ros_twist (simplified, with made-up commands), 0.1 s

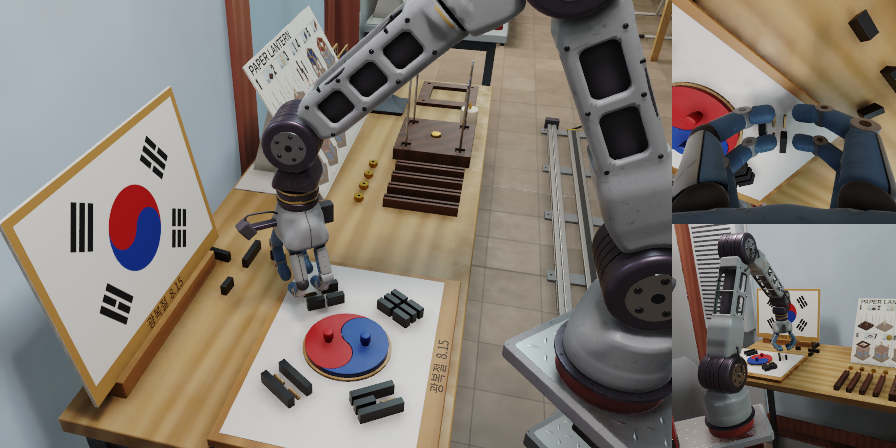R 686 -308 50, 0 0 -100, -8 -100 0, 16, tips 18 -16 131, 18 16 131, -18 16 130, -18 -16 130. Base. Camera 1004 362 666, -41 -72 -57, -87 49 0

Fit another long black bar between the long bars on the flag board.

twist: {linear: {x: -0.016, y: -0.226, z: 0.013}, angular: {x: -0.05, y: 0.03, z: 1.14}}
gripper: {position: 0.016}
thumb: {thumb_x: 0.000, thumb_y: 0.000, thumb_z: 0.000}
index: {index_x: 0.000, index_y: 0.000, index_z: 0.000}
middle: {middle_x: 0.000, middle_y: 0.000, middle_z: 0.000}
ring: {ring_x: 0.000, ring_y: 0.000, ring_z: 0.000}
cmd_vel: {linear: {x: 0.000, y: 0.000}, angular: {z: 0.00}}
